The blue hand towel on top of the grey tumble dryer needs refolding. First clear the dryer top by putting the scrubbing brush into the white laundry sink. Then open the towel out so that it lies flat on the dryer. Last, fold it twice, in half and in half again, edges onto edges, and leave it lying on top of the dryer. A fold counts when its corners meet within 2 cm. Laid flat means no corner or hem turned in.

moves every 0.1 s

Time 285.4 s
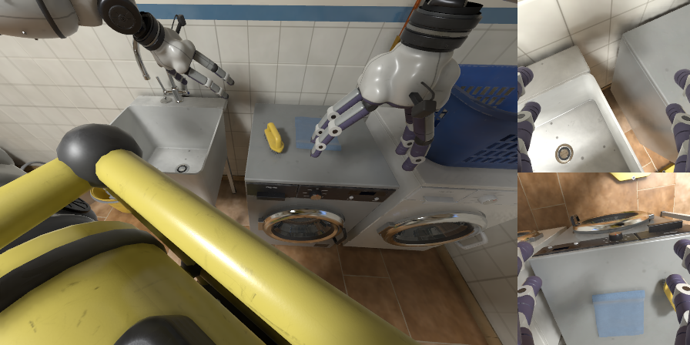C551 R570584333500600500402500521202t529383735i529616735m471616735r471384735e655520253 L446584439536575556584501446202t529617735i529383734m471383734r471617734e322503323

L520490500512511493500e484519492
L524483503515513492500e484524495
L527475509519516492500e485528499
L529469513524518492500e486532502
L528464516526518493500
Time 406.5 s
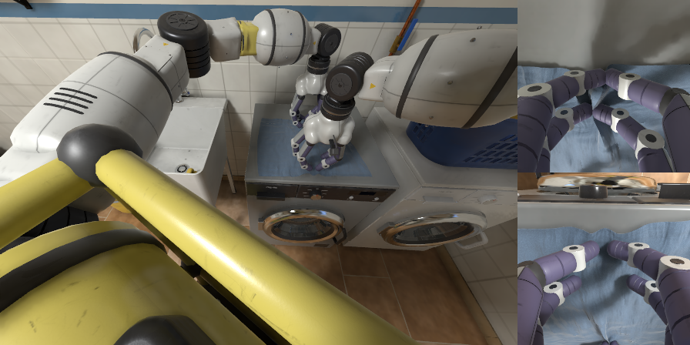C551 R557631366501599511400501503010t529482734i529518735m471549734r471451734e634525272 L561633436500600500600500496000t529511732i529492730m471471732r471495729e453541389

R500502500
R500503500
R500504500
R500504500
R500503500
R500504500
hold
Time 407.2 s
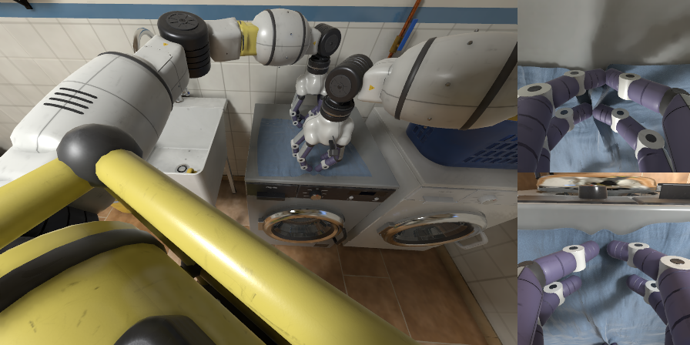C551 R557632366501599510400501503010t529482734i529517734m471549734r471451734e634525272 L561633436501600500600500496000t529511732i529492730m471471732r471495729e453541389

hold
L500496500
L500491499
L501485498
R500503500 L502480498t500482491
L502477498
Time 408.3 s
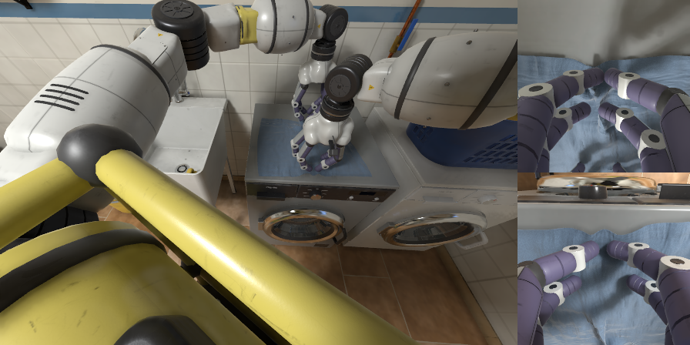C551 R557632366501599510400501503010t529482734i529517734m471549734r471451734e634525272 L562621435501600500600499497000t529512735i529488735m471467734r471504734e453535388

L500499500t500494500i500505500
Lt500508499i500492499m500514500r500515500
Lt500519499i500481498m500502500r500526500
Lt500528500i500475499m500493500r500532500
Lt500521499i500479500
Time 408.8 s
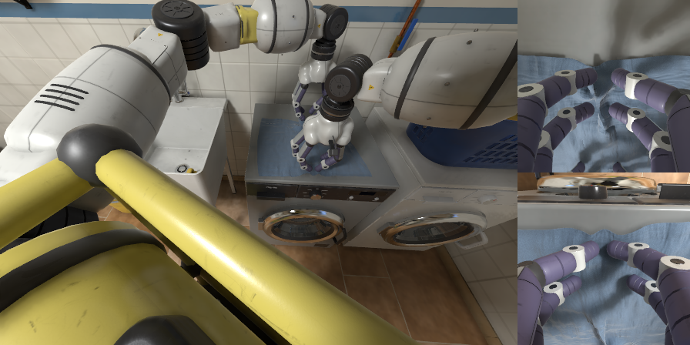C551 R557632366501599510400501503010t529482734i529517734m471549734r471451734e634525272 L562620435500600500600500497029t529528735i529473734m471470734r471527734e453535388

Lt500511499
Li500495500
hold
hold
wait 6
L497504498t500508500i500492500m500492500r500508500
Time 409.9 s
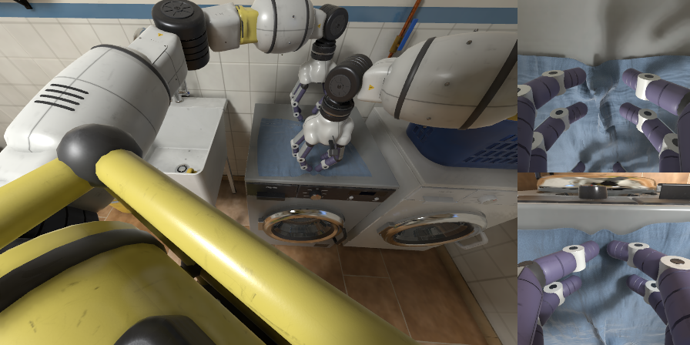C551 R557632366501599510400501503010t529482734i529517734m471549734r471451734e634525272 L562621435500600500600500496052t529539734i529461734m471461734r471539735e453535388

L493509495500499500500
L490514494i500493500m500493500
L489516494500499500500
L492517496
L496518498
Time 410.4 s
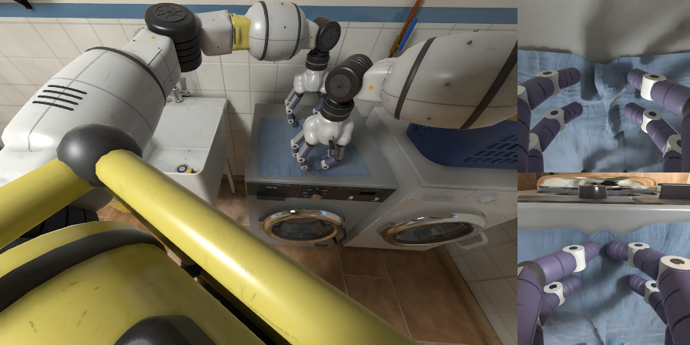C551 R557632366501599510400501503010t529482734i529517734m471549734r471451734e634526272 L557628432500600501600500498068t529547734i529454735m471453734r471547735e447537390

L499516499
L500513500
L500507500
L500503500
hold
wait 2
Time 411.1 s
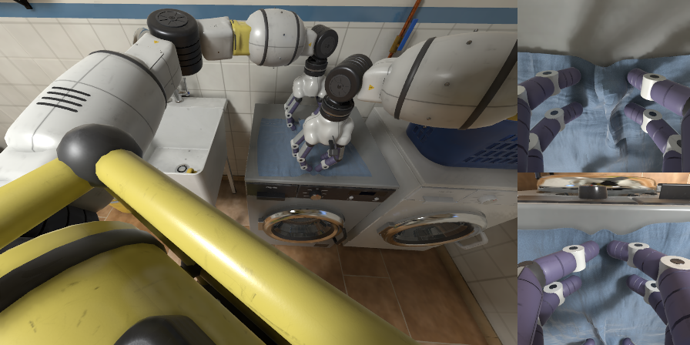C551 R557632366501599510400501503010t529482734i529517734m471549734r471451734e634525272 L557633432500600501600500498068t529547734i529453734m471453734r471547734e447540390

hold
L500502500i500499500
L500503500
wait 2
Lt500496500i500504500m500504500r500495500
hold
Lt500496500m500505500
Lt500496500i500504500m500505500r500495500
Lt500496500i500504500r500495500
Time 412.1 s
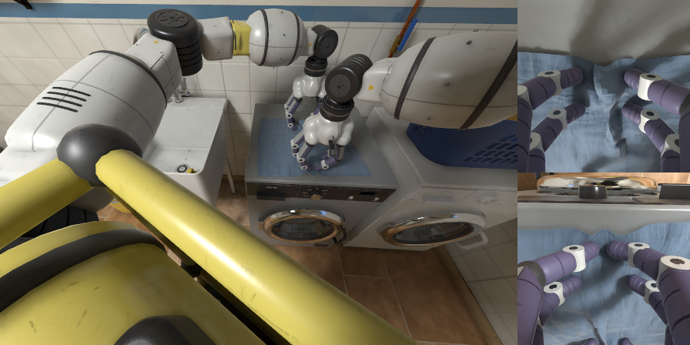C551 R557632366501599510400501503010t529482734i529517734m471549734r471451734e634525272 L557633432500600500600500498058t529541734i529457734m471458734r471542734e447540390

Lt500496500i500504500m500504500
Lt500496500i500504500m500504500r500495500
Lt500496500i500504500m500504500r500495500
Lt500496500m500504500r500495500
Lt500496500i500504500m500504500r500495500
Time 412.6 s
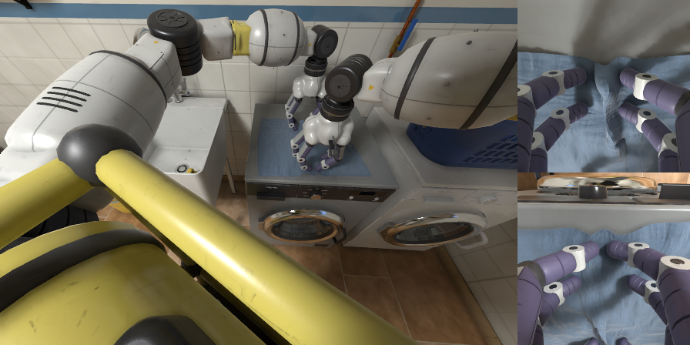C551 R557632366501599510400501503010t529482734i529517734m471549734r471451734e634526272 L557633432500600500600500498047t529535734i529462734m471463734r471537735e447540390

Lt500496500m500504500r500495500
Lt500496500i500504500m500504500r500495500
Lt500496500i500504500m500499500r500495499
Lt500496500r500494499
Lt500496500i500504501r500495500
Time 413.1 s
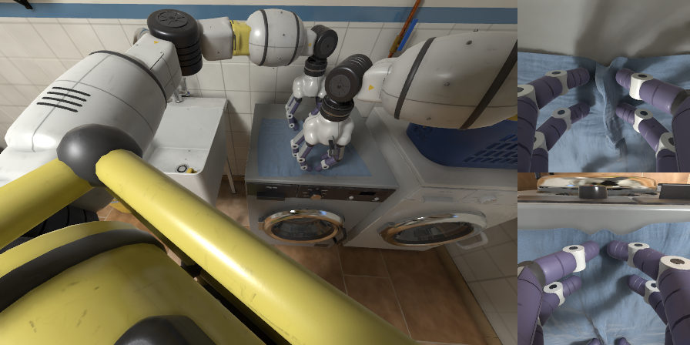C551 R557632366501599510400501503010t529482734i529517734m471549734r471451734e634525272 L557633432500600500600500498037t529529734i529466734m471464734r471532734e447540390

Lt500496500r500501500
L500503500t500496500i500504500
Lt500496500i500505500
Lt500496500i500505500
Lt500496500
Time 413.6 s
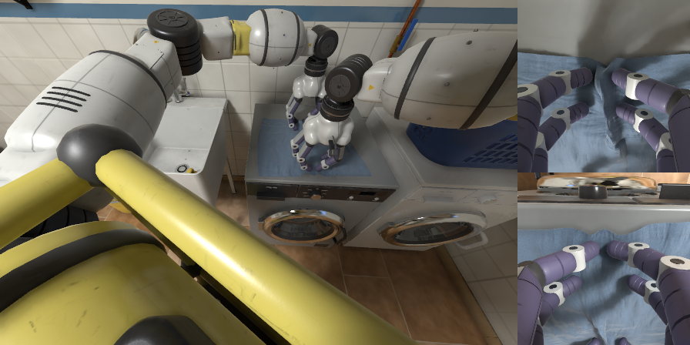C551 R557632366501599510400501503010t529482734i529517734m471549734r471451734e634525272 L557633432500600501600500498026t529523734i529471734m471464734r471533734e447540390

Lt500496500i500505500
Lt500496500i500505500
Lt500496500i500505500
L500502501t500495500i500505500
Lt500495500i500505500
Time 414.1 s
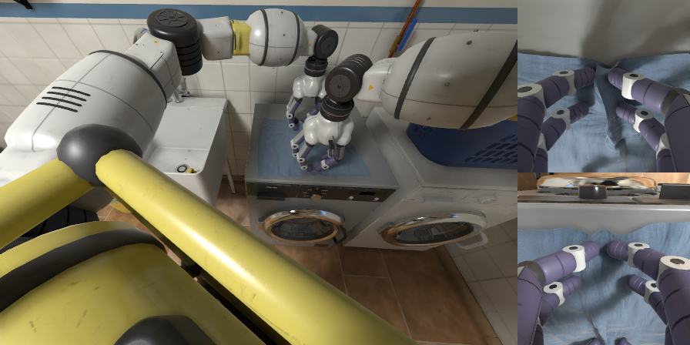C551 R557632366501599510400501503010t529482734i529517734m471549734r471451734e634526272 L557633432500600501600500498016t529518735i529476735m471463734r471533734e447540390

L500503500t500495500i500505500
Lt500495500i500506500
Lt500494499
Lt500494499i500501499
Lt500494499
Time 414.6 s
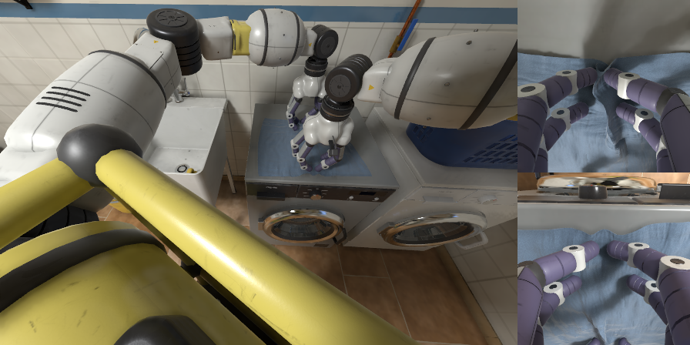C551 R557632366501599510400501503010t529482734i529517734m471549734r471451734e634526272 L557633432500600501600500498008t529512735i529478735m471463734r471533734e447539390

L500503501t500495500
Lt500496499i500508498m500506499r500495499
Lt500488494i500522492m500520494r500480494
Lt500480489i500534485m500533488r500467488
Lt500476488i500536483m500532488r500468487
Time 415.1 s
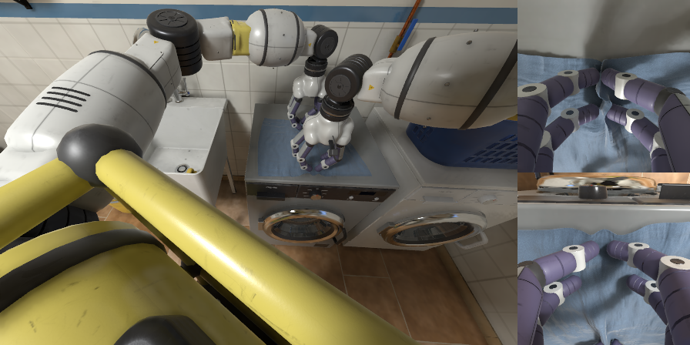C551 R557632366501599510400501503010t529482734i529517734m471549734r471451734e634526272 L557633432501600501600500498000t529508733i529482734m471485727r471512728e447540390

L499503500t500476488i500536483
Lm500515494r500484493
Lt500476488i500537483
Lm500515494r500483493
hold
Lt500475488i500537482
Lm500516493
Lr500482492
Li500538482
Lt500475487
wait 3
L500497500
L500492500
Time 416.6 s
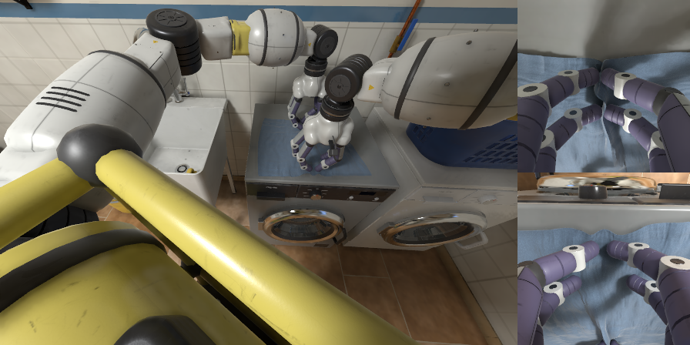C551 R557632366501599510400501503010t529482734i529517734m471549734r471451734e634525272 L557632432501600501600499498000t529507734i529482734m471486728r471512728e446539390

L500485500
L501480500499500501500
L501475499
L502475499
L501476500
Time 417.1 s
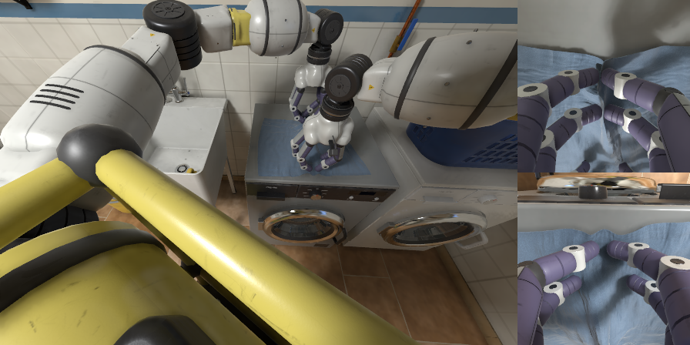C551 R557632366501599510400501503010t529482734i529517734m471549734r471451734e634526272 L558621431500600500600500498000t529507734i529482734m471486728r471512728e447535389

L501476500
L501476500
L501475500
L501475499m500517493
L501477499499501501500
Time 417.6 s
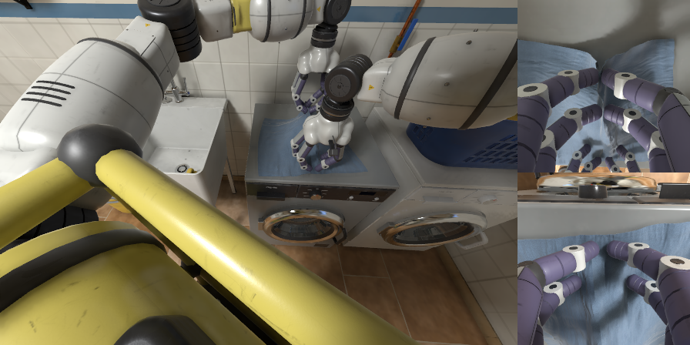C551 R557632366501599510400501503010t529482734i529517734m471549734r471451734e634525272 L558608431500600500600500498000t529507734i529482734m471486728r471512728e449529387

L501481500
L501487501t500474487
Rt501500501i500501501 L501493501
Li500539481
Lr500481491
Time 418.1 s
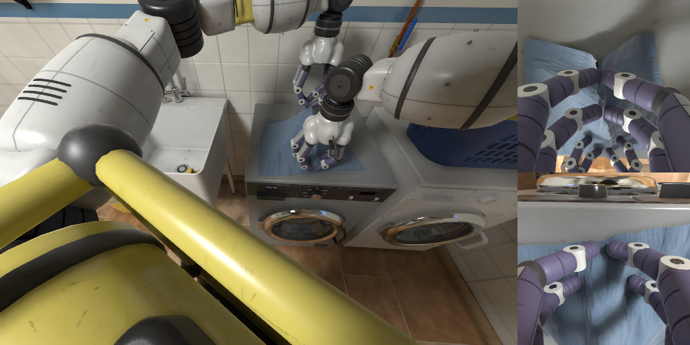C551 R557632366501599510400501503009t529483735i529517734m471549734r471451734e634525272 L559602430499600499600501497000t529507734i529482734m471487728r471512729e450527386

Rt501499501
Rt501498501
Rt501497501 Lm500517492
hold
Rt501496501
Rt500496500
L499498501
L499495499
Rt500500501 L499490495500500499500
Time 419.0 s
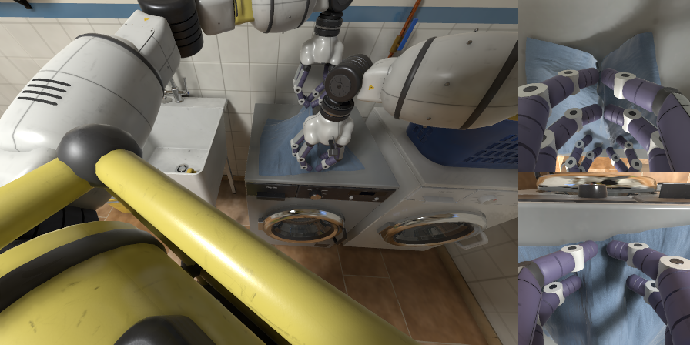C551 R557632366501599510400501503011t530480734i529517734m471549734r471451734e634525272 L558601429499600499600501497000t529507734i529482734m471486728r471512729e450527386

Rt500502500i500503501 L499486492e494489498
Ri500504501 L499484490
Rt500502500i500502501 L500483489500500500500
L500484489
L499484489500500500500
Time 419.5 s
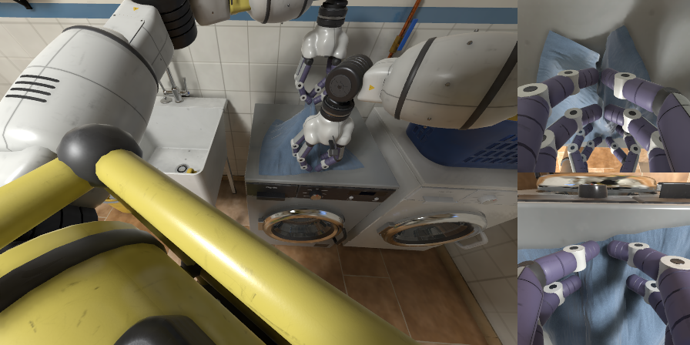C551 R557632366501599510400500503009t529482734i529518734m471549734r471451734e634526272 L558594424500600500600500497000t529507734i529482734m471486728r471512729e447521385

L499485490
Rt500499500i500502501 L499488491
R500504499 L500492495
Ri500501500
hold
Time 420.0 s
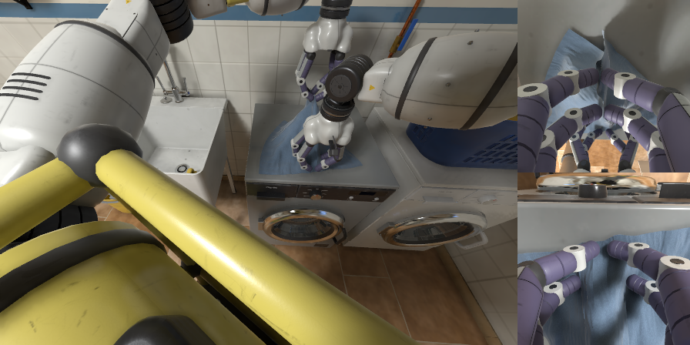C551 R557632366501599511400500503009t529482734i529518734m471549734r471451734e634526272 L558589420500600501600500497000t529507734i529482734m471486729r471512729e446519384

R500503499
hold
hold
hold
R500504499
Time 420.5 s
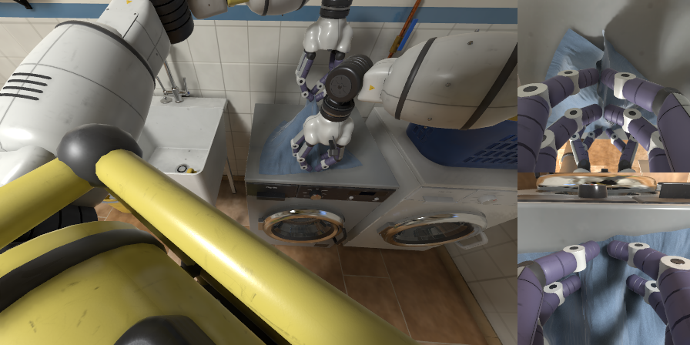C551 R557632366501599511400500503009t529483734i529518734m471549734r471451734e634525272 L558589420500600500600500497000t529507734i529482734m471486729r471512729e446519384

hold
R500503499
hold
hold
Ri500500501m500493502r500507502
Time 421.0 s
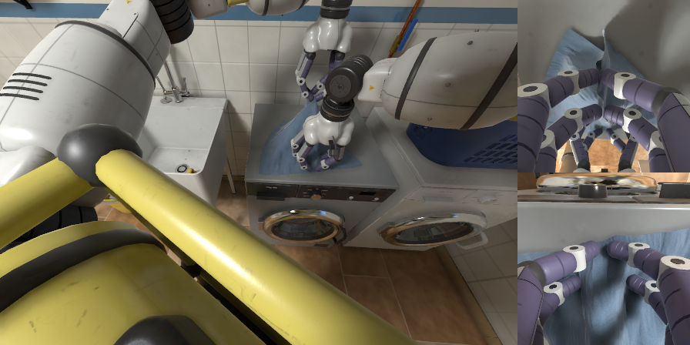C551 R557632366501599511400500503009t529483734i529518734m471549734r471451734e634525272 L558589420500600500600500497000t529507734i529482734m471486729r471512729e446519384

Rm500486497r500514497
Rm500486497r500514497
Rm500486497r500514497
Ri500502501m500486496r500514496
Ri500503501m500486496r500514496
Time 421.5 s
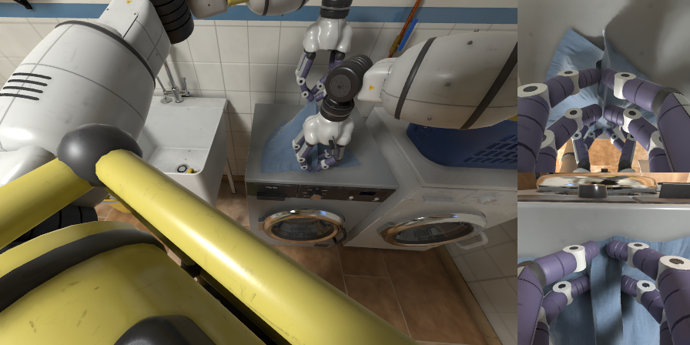C551 R557632366501599510400500503009t529482734i529517734m471531732r471469732e634526272 L558589420500600500600500497000t529507734i529482734m471486728r471512729e446519384

Ri500504501m500486496r500514496
Ri500503501m500487495r500513495
Ri500502501m500487495r500513495
Rm500487494r500513494
Ri500501501m500487494r500513494
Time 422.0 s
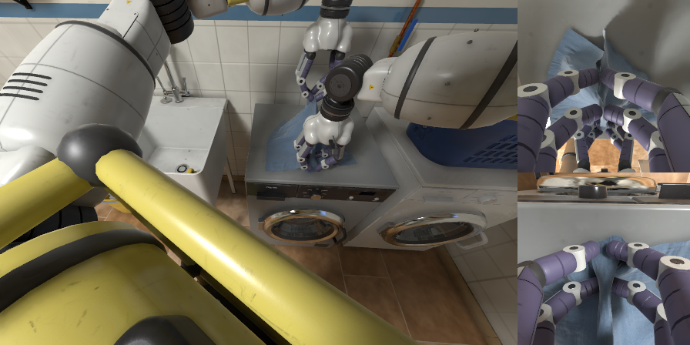C551 R557632366501599510400500503008t529482734i529516734m471515726r471486725e634526272 L558589420500600500600500497000t529507734i529482734m471486728r471512729e446519384

Rm500487494r500513494
Rm500487493r500512493
hold
hold
Rr500512494
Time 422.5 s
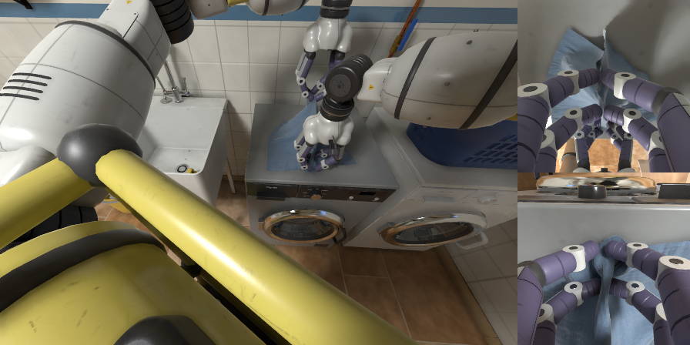C551 R557632366501600510400500503008t529482734i529515733m471513725r471488724e634526272 L558589420500600500600500497000t529507734i529482734m471486728r471512729e446519384

hold
hold
Rt500490500i500509501
Rt500489499i500507499
Rt500488500i500507500
Rt500488499i500509501
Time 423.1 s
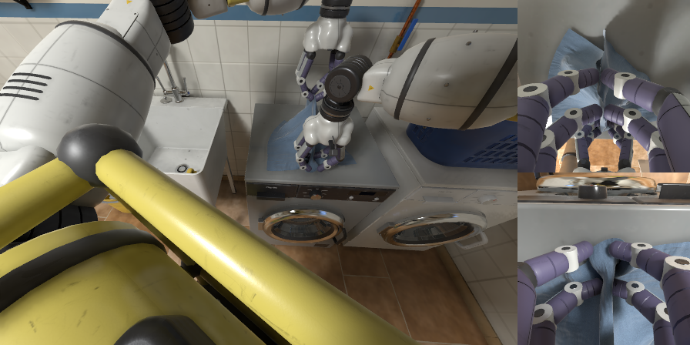C551 R557633366501599510400500503023t529472733i529520732m471513724r471488724e634526272 L558589420500600500600500497000t529507734i529482734m471486728r471512729e446519384

Rt500486500i500510502
Rt500486500i500510502
Rt500485501i500511502
Rt500497501i500511502
Rt500504501i500511502
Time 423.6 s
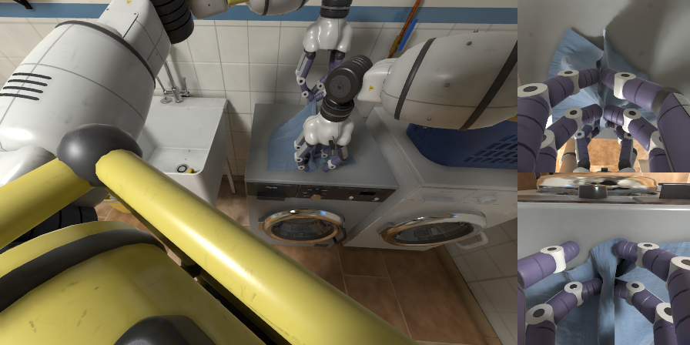C551 R557633366501599510400501503050t529454734i529530733m471513725r471488724e634526272 L558589420500600500600500497000t529507734i529482734m471486728r471512729e446519384

Rt500512501i500510502
Rt500513500
Rt500514500
Rt500511499
R500501499t500503499 L500499500
